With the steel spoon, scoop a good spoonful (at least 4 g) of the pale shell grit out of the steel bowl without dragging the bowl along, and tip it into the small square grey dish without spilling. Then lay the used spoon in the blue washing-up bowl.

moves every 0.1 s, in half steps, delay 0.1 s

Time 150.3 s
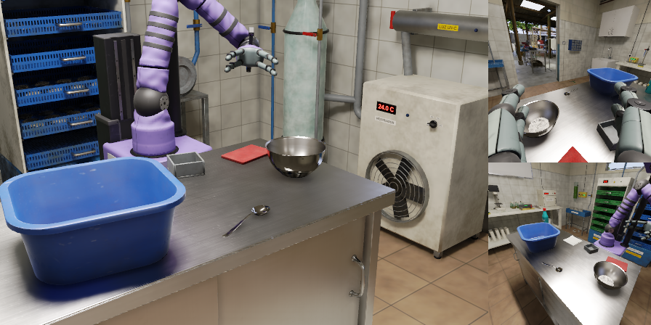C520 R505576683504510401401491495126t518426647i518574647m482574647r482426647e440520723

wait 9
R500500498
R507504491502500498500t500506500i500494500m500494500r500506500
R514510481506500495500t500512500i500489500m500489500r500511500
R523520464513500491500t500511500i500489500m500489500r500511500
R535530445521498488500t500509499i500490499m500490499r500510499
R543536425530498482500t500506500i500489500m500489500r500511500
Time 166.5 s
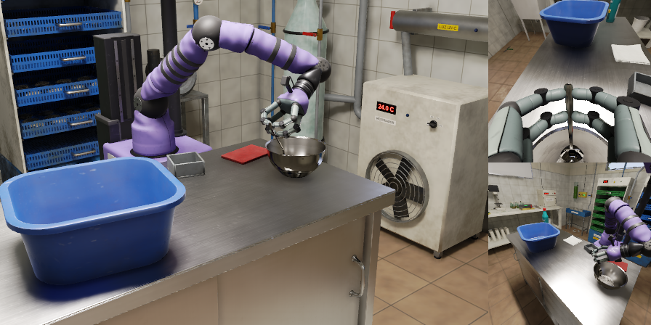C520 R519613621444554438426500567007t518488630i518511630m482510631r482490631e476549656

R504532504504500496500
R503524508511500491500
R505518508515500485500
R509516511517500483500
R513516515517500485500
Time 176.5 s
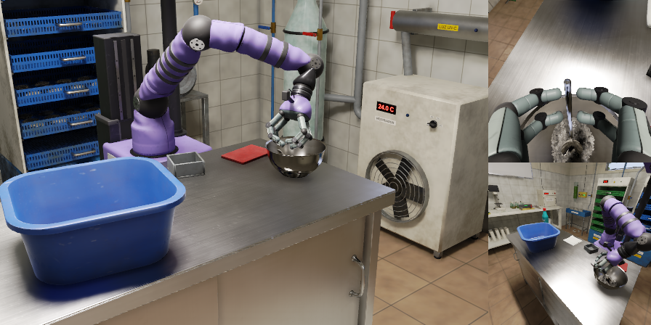C520 R527622625467580450416500555018t518483630i518517631m482517630r482483631e468547651

R502500500
hold
hold
R500500500
hold
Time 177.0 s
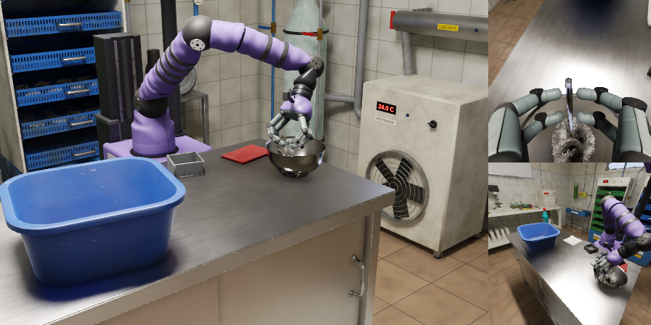C520 R527623625468580450416500554018t518483630i518517631m482517630r482483631e469547651

hold
hold
hold
hold
hold
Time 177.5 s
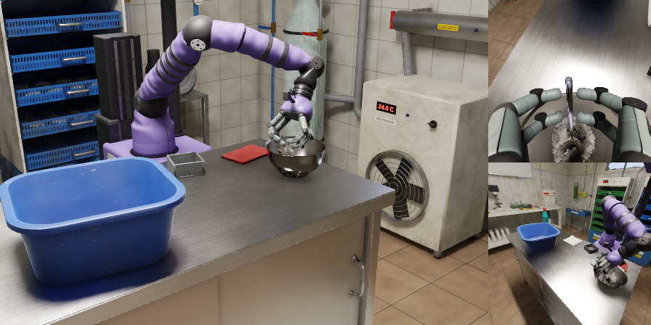C520 R528623625468580450416500554018t518483630i518517631m482517630r482483631e469547651

hold
hold
hold
hold
R494504496502500498500
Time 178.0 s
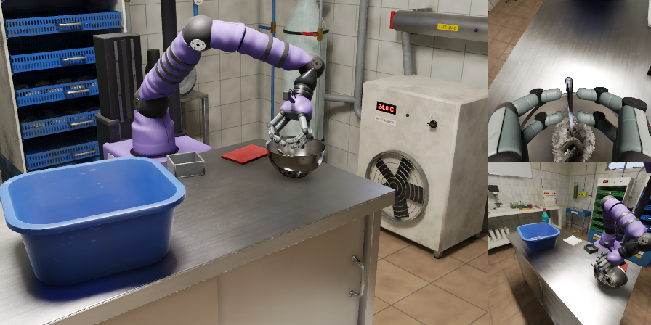C520 R528623625468580450416500554018t518483630i518517631m482517630r482483631e469547651

R495508494506498497500
R495516492508498495500e484504481
R495520492510498495500
R495520492508498495500
R492514495
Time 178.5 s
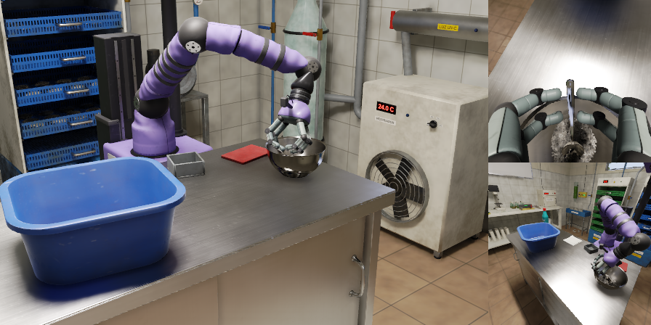C520 R526628622472585455415500553018t518483630i518517631m482517630r482483631e465548646

R496510498
R500508496
R502502498
hold
hold
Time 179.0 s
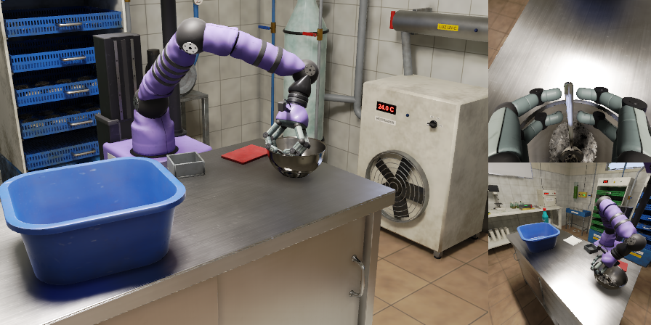C520 R526629622473585455415500553018t518483630i518517631m482517630r482483631e465548646

R500500500
hold
R498500500t500501500i500499500m500499500r500501500
Rt500505500i500495500m500495500r500505500
hold
Rt500504500i500495500m500495500r500505500
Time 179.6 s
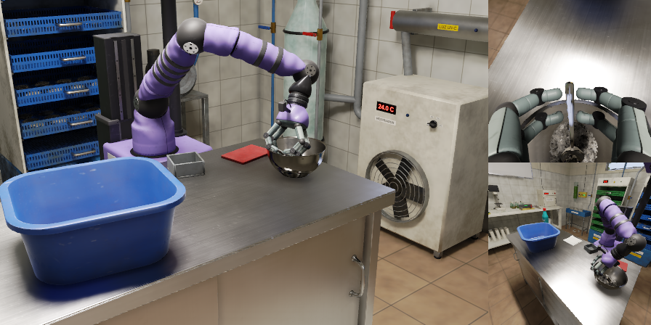C520 R526629622472585455415500553013t518486630i518514631m482515630r482485631e465548646

R498498500t500503500i500495500m500495500r500505500
Rt500503500i500495500m500495500r500505500
R498500498500500500500t500498500i500500499m500498500r500505500
Rt500500499i500497498m500498499r500503498
R498500498t500503498i500494496m500495497r500505496
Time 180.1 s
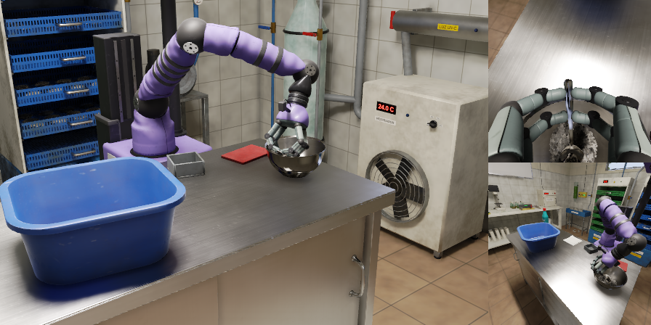C520 R526629622473585455415500553007t518488631i518510631m482510631r482490632e465548646

Rt500503498
hold
Rm500494496r500505497
Rm500493496
Rt500501499m500494496
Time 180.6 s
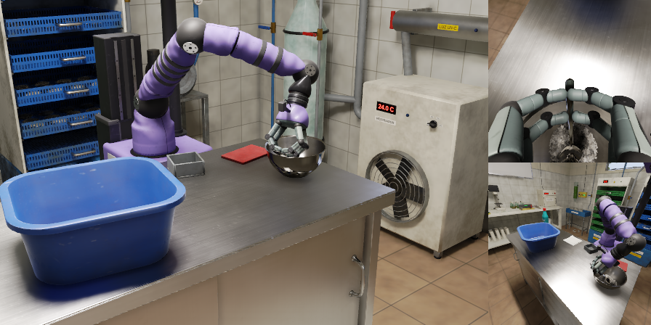C520 R526629621472585455415500553000t518490629i518505628m482510631r482491630e464548646

hold
Rt500501500
hold
hold
hold
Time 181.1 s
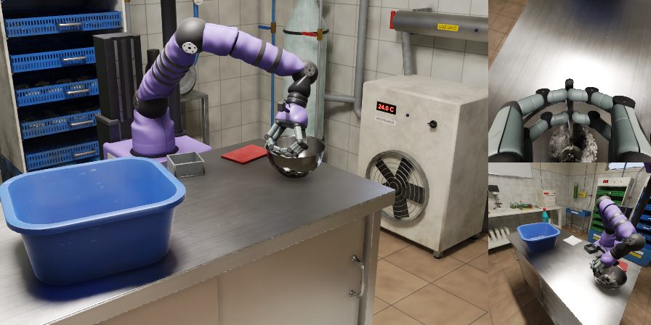C520 R525629621472585455415500553000t518491629i518505628m482511630r482491630e464548646

hold
R503500506
R505500508
hold
hold
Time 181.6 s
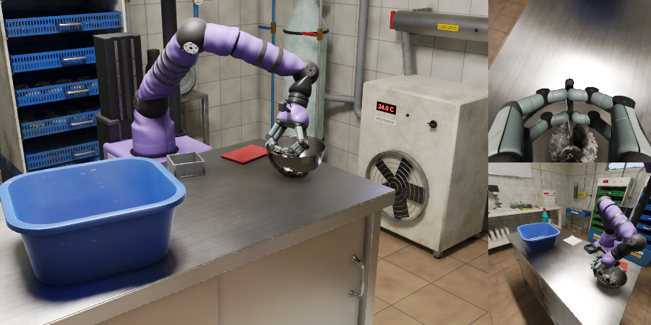C520 R527629622473585455415500552000t518491629i518505628m482511630r482491630e465548646

R498498500
hold
hold
R498500498
hold
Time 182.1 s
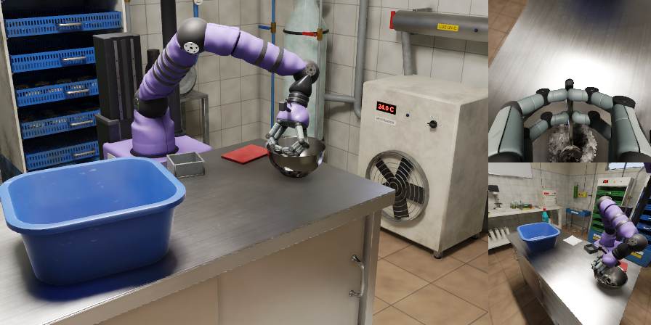C520 R526629623473585455415500552000t518491629i518505628m482510630r482491630e465548646

R498500498
hold
hold
hold
R502500502
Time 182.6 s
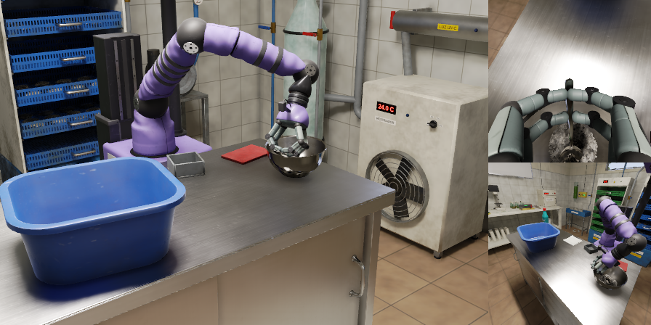C520 R526629622473585455415500553000t518491629i518505628m482510630r482491630e465548646

hold
hold
R496498502m500494497
hold
hold
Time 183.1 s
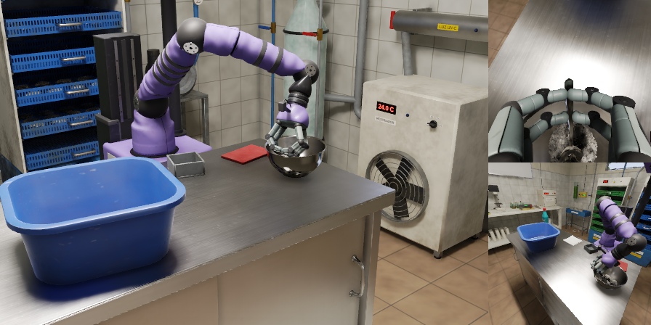C520 R526629622472585455415500553000t518491629i518505628m482510630r482491630e464548646

hold
hold
hold
hold
hold
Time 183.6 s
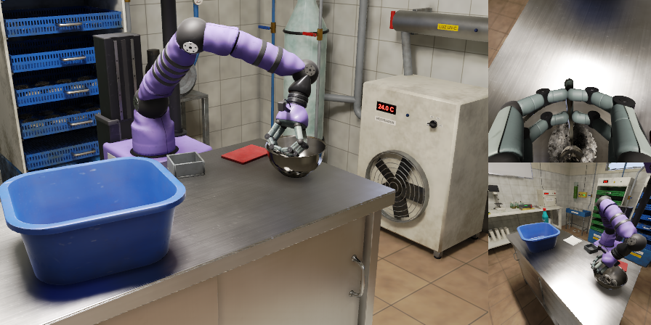C520 R526629622472585455415500553000t518491629i518505628m482510631r482491630e465548646

hold
hold
hold
hold
hold
